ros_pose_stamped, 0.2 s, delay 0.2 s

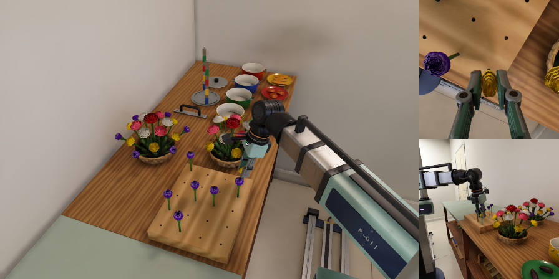R 445 459 65, -11 20 -97, 86 50 0, 19. Camera -258 335 773, 73 25 -64, 33 -94 1
pose: {position: {x: 0.4446, y: 0.4586, z: 0.0647}, orientation: {x: -0.495, y: -0.861, z: -0.057, w: 0.099}}
gripper: {position: 0.0191}

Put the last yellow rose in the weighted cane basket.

pose: {position: {x: 0.4454, y: 0.4607, z: 0.1068}, orientation: {x: -0.495, y: -0.861, z: -0.057, w: 0.099}}
gripper: {position: 0.0170}
